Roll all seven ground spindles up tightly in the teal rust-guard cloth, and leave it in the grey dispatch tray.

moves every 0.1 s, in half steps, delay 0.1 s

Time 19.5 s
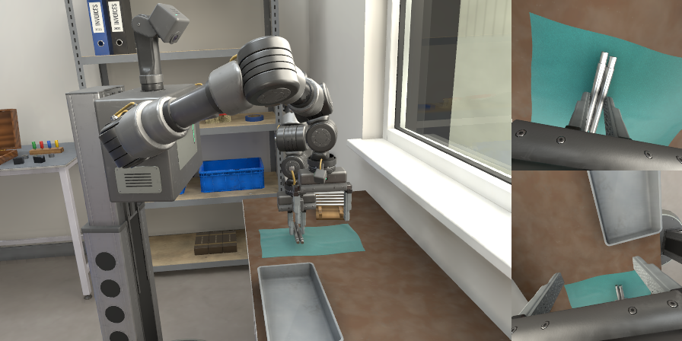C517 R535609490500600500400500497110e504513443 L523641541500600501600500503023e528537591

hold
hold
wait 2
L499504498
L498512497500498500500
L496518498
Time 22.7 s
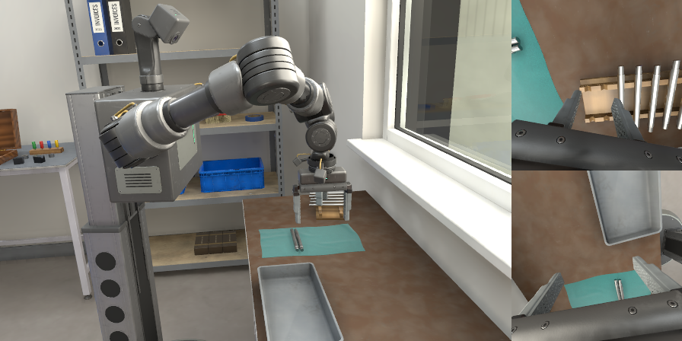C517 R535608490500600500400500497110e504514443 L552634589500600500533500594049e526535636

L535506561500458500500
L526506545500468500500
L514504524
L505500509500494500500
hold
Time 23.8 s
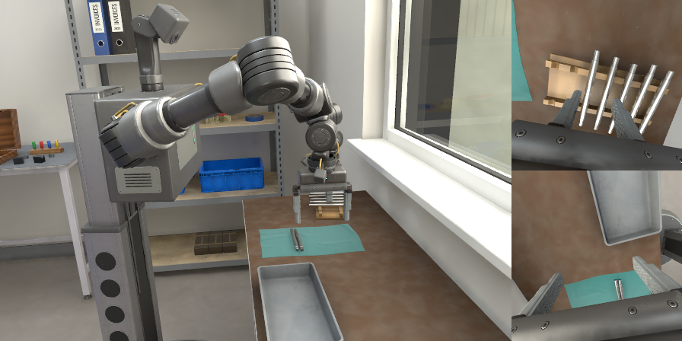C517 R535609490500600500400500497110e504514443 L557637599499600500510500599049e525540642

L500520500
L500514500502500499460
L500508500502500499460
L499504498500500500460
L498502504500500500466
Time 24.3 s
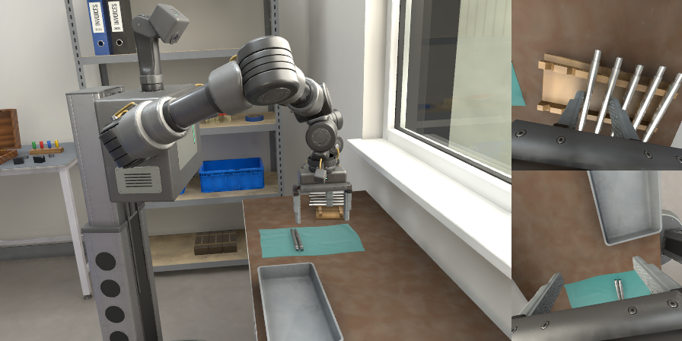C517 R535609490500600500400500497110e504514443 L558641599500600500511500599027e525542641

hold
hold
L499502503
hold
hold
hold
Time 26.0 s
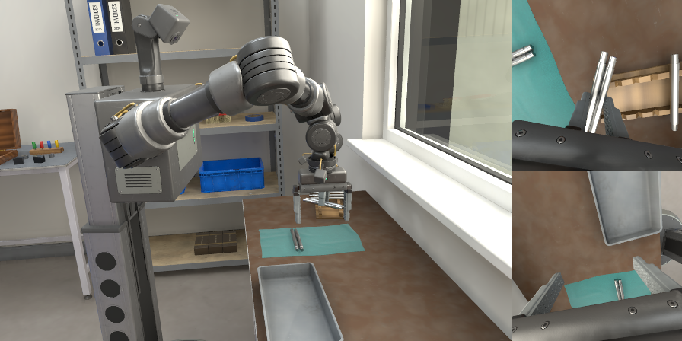C517 R535609490500600500400500497110e504514443 L548634576488599495560511579023e528536627

L462502414490560510500e510496429
L463502415490558510500e507494420
L464506417490556510500
L464510417490556510500
L464516422490556510500
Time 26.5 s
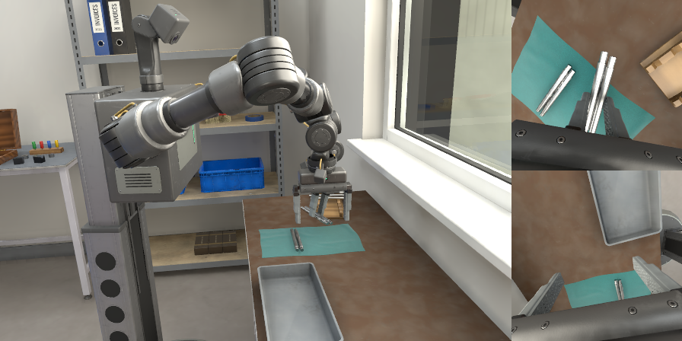C517 R535609490500600500400500497110e504514443 L538636555476597495589524539023e530537607

L466520425492554509500
L473518437492544507500
L480514454494532506500
L488506475495518503500
L495502491498506501500
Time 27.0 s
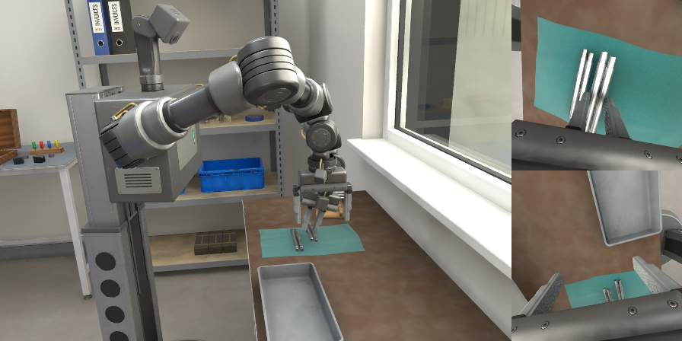C517 R535609490500600500400500497110e504514443 L532640540469595499595531504023e528541590

hold
hold
hold
hold
hold
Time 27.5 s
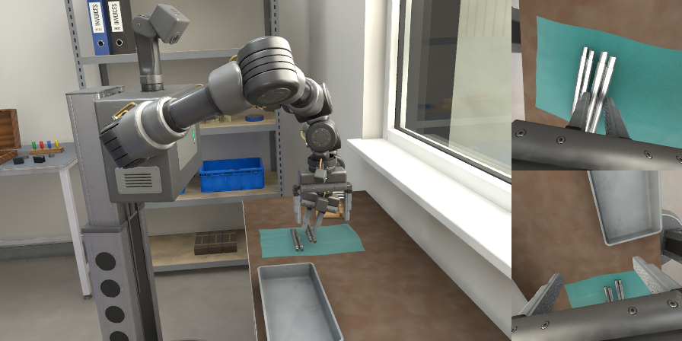C517 R535609490500600500400500497110e504514443 L532640540469595499595531504023e528541590

hold
L494504501
L488510500
L484516500
L486518499
L490518499
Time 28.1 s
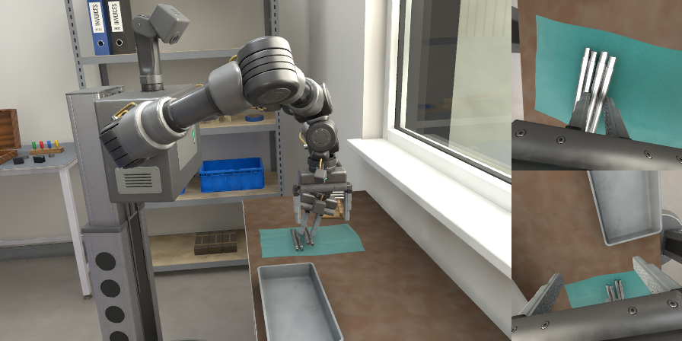C517 R535609490500600500400500497110e504514443 L529643540469595499595531504023e528543590

L496512500500500500510
L496504500500500500506
L494500501
L496498500
hold
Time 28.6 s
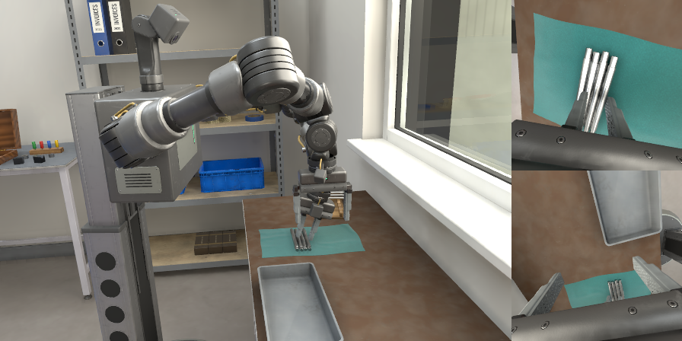C517 R535609490500600500400500497110e504514443 L528645540469595499595531504029e528544590

hold
L504488502
L508476507500496500506e500476507
L517466522502488496500
L525462543504476495521
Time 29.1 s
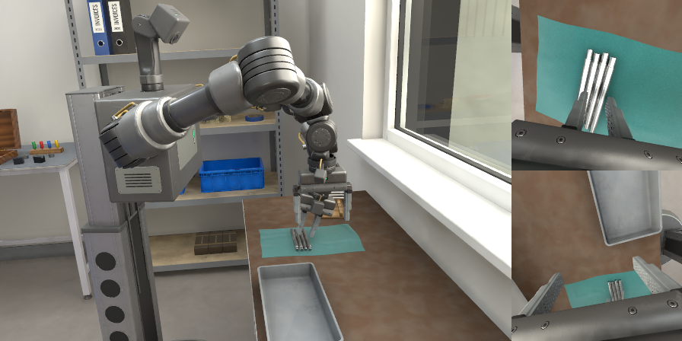C517 R535609490500600500400500497110e504513443 L530641542470595499595530508031e529540592

L534464571506462494500
L539470591508450493500
L541480603510444490500
L542486608510442490500e495486602
L543490609510440490500e489488601
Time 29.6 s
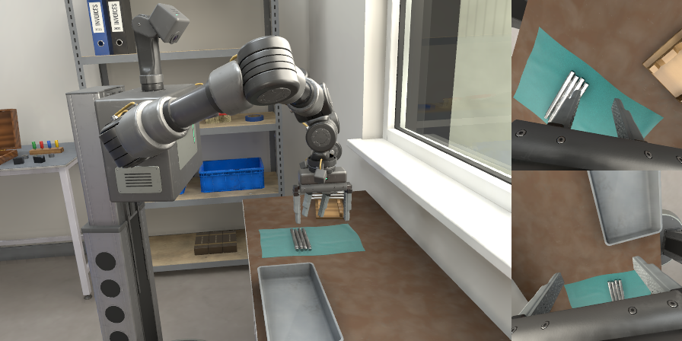C517 R535609490500600500400500497110e504514443 L540634564479598494585521549050e529536617

L543494609510440490500e485492594
L543498609510440490500
L543500609510440490500
L541500606510442490500
L541502603510444490500
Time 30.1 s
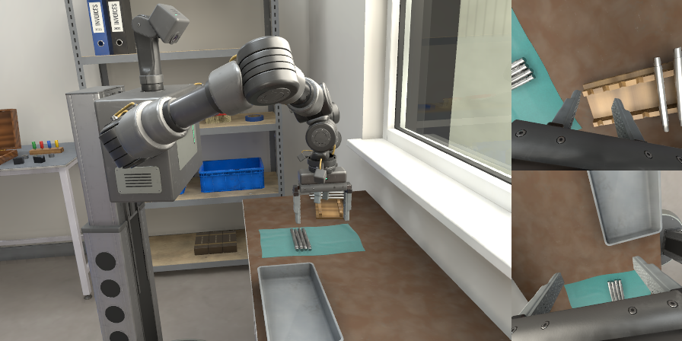C517 R535609490500600500400500497110e504514443 L551633592491599495549509587050e525535640

L538506594508448491500e480502553
L533508589509452492500
L529506574508462493500
L521506557506472494500
L511504531504484495500
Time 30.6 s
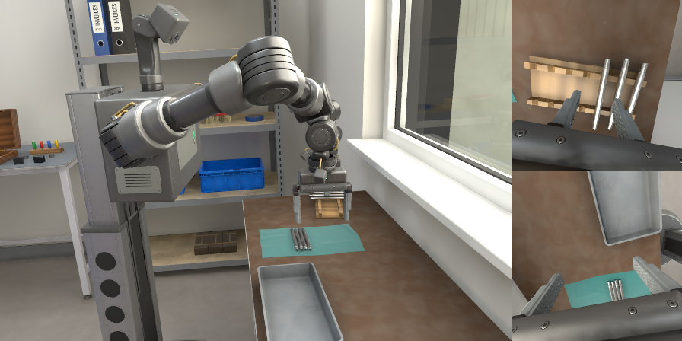C517 R535609490500600500400500497110e504514443 L559635613499600499514501599050e521537651

L504500511502494499500
hold
L499498498500500500500
L499500498
hold
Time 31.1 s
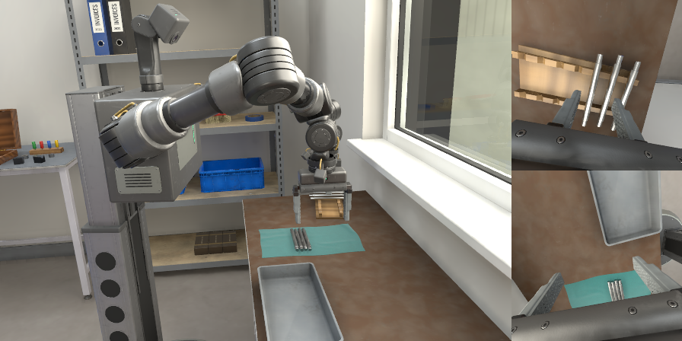C517 R535609490500600500400500497110e504514443 L559635614500600500511500599050e520537652

L501504502
L500512504
L500520507
L500526507
L500524504
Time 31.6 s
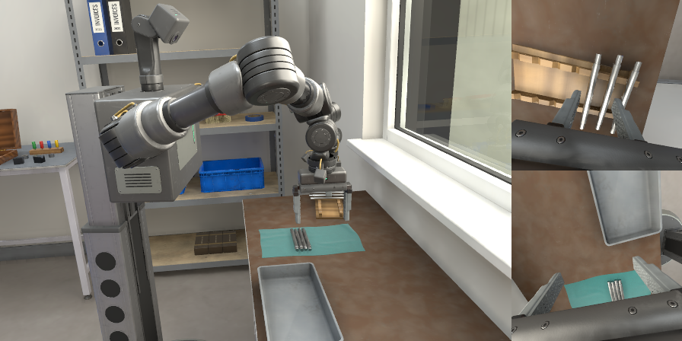C517 R535609490500600500400500497110e504514443 L559639615500600500511500599050e520539652

L501518502
L500510500500500500460
L500506500500500500460
L500502500500500500460
L500500500500500500460
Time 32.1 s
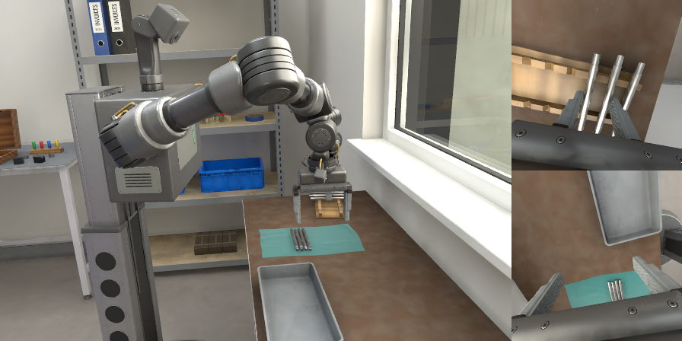C517 R535609490500600500400500497110e504514443 L560641615500600500511500599029e521541652

L498502501500500500471
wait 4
L500500500
L499492498
L497480495500504500500
L492468482500510500500
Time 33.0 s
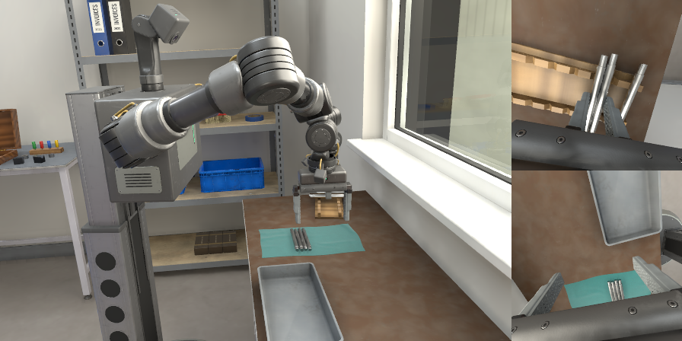C517 R535609490500600500400500497110e504514443 L559640615499600500512500599023e521540652

L482464464500520500500e503466485
L471470438500532500500
L462480418500544500500
L457488405500550500500
L455494402500552500500
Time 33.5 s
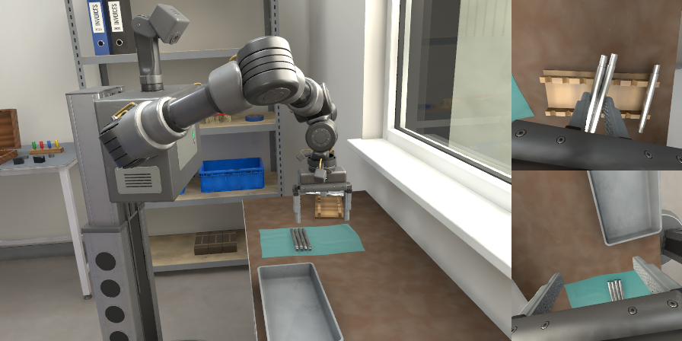C517 R535609490500600500400500497110e504514443 L552634599500600500540500591023e523535644

L454498400500554500500e522488430
L451500399500554500500
L454498400500554500500
L453500398500554500500
L455502402500552500500
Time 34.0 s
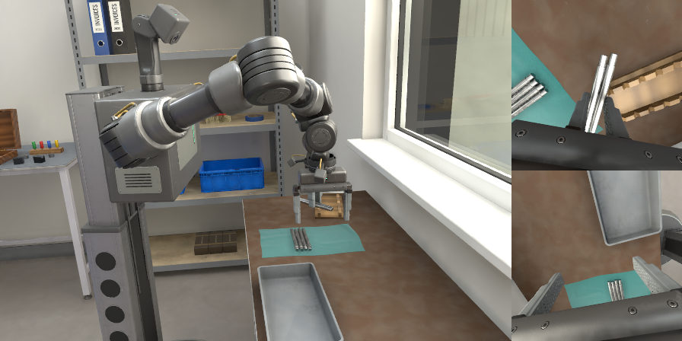C517 R535609490500600500400500497110e504514443 L540634574500600501578499562023e528533624

L455504406498552501500e507494408
L457506409498550501500e503496410
L459508413500548500500
L461512416500544500500
L465512423500540500500
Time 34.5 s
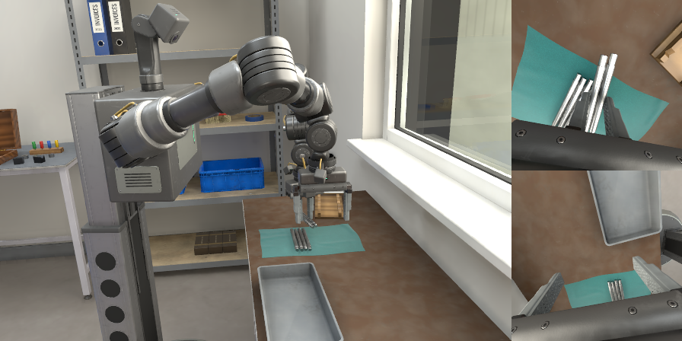C517 R535609490500600500400500497110e504513443 L529636550500600501597500523023e529534602

L470510436500534500500
L476508451500526500500
L487504473500514500500
hold
hold
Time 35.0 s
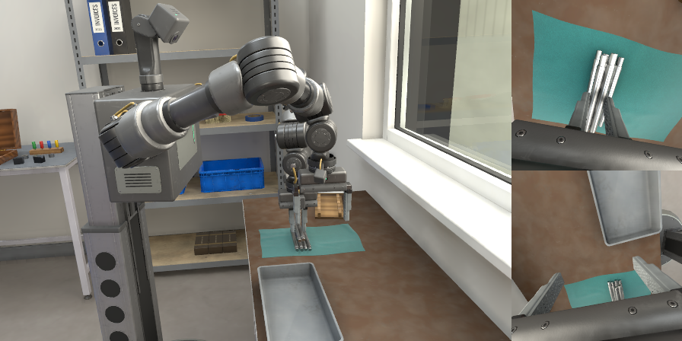C517 R535609490500600500400500497110e504513443 L524638540500600501600500504023e528536591

hold
hold
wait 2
L499506503
L499512503
L498518501
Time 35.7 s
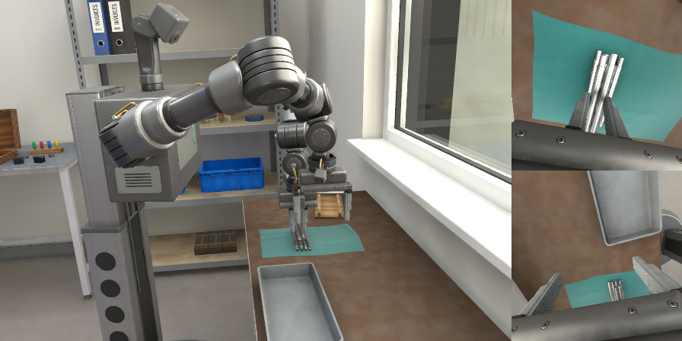C517 R535609490500600500400500497110e504513443 L524639540500600501600500505023e528536591

L500520500
L498518501
L498512501500500500510
L500504500500500500506
hold
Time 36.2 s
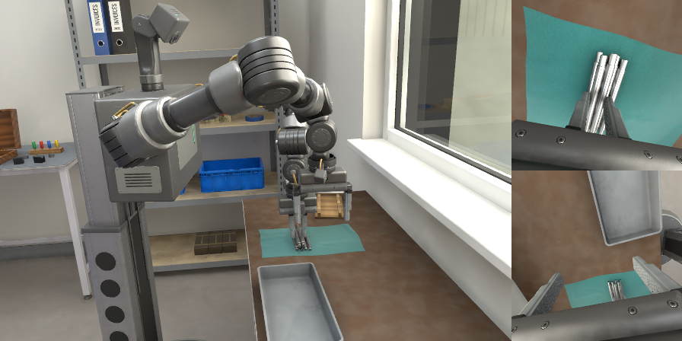C517 R535609490500600500400500497110e504513443 L524643540500600501600500505032e528540590

L500500500
hold
hold
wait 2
L498488501e499486503
L501478506500498500500e499474510
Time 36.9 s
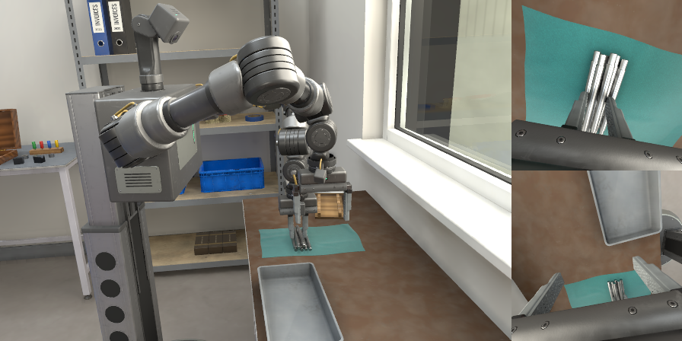C517 R535609490500600500400500497110e504514443 L524643540500600501600500505029e528539590

L508468518499492498500
L514468536500482500495
L526470561500472500500
L535478584500462500494
L542484596500456500500
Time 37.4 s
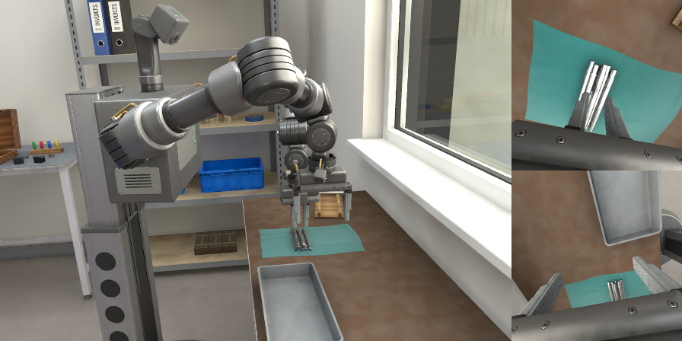C517 R535609490500600500400500497110e504514443 L527637547500600501599500516024e529534598

L542488600500452500500e499488598
L541492599500454500500e494490594
L539496600500454500500e490494594
L541498603500452500500
L542498600500452500500
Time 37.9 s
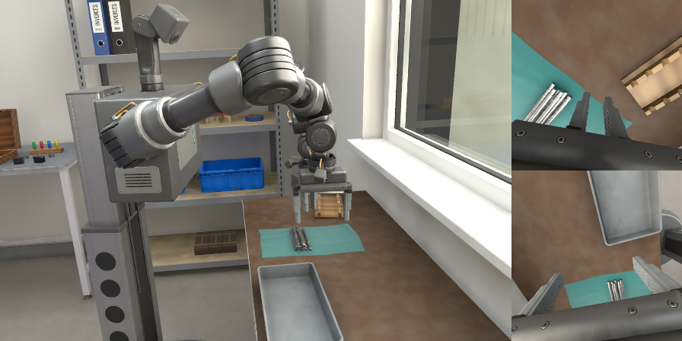C517 R535609490500600500400500497110e504514443 L539634575500600500582500557022e527532628

L542498600500452500500
L542500600500454500500
L541500599500454500500e476502567
L541500594500456500500
L540502593502456499500
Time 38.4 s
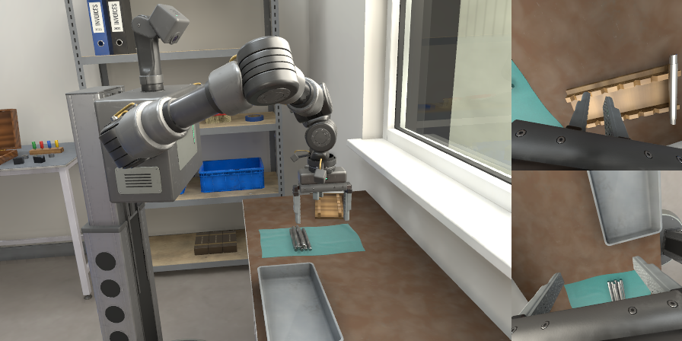C517 R535609490500600500400500497110e504514443 L549634600500600500552500586022e522533647

L535506588502458499500
L535508584500460500500
L534506579500464500500
L528506565500470500500
L519504549502478499500e494504513
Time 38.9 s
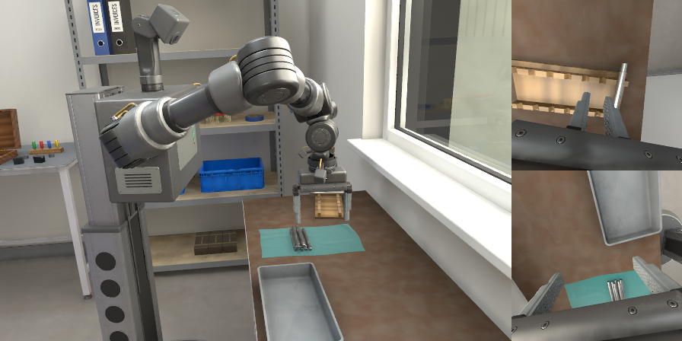C517 R535609490500600500400500497110e504514443 L559635622500600500519500598022e517537657

L511502526502488499500e498498504
hold
hold
L499498498500500500500
hold
